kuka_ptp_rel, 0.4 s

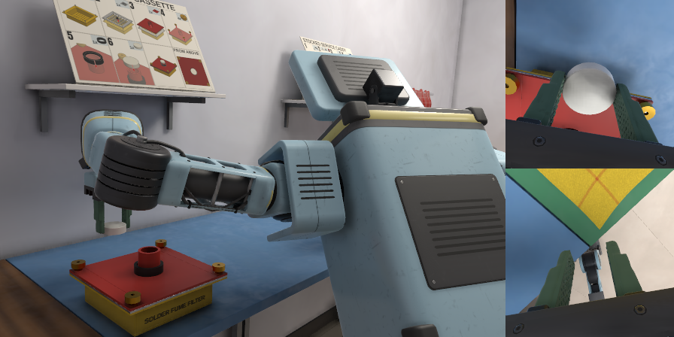R joints 132 51 -87 130 -80 94 -96, 397 -199 91, 0 -1 -100, -9 -100 1, 35. L joints 98 115 -56 113 103 -96 30, 290 585 134, 1 0 -100, 47 -88 0, 52. Torso joints 305. Base. Camera -659 612 410, 93 -34 -15, -34 -94 4

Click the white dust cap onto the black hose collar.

R: PTP_REL {A1 -0.05, A2 -0.01, A3 -0.05, A4 0.01, A5 -0.06, A6 -0.04, A7 0.01}
L: PTP_REL {A1 4.80, A2 10.52, A3 -1.74, A4 10.20, A5 4.44, A6 -0.33, A7 0.17}
L: GRIP(43.0)
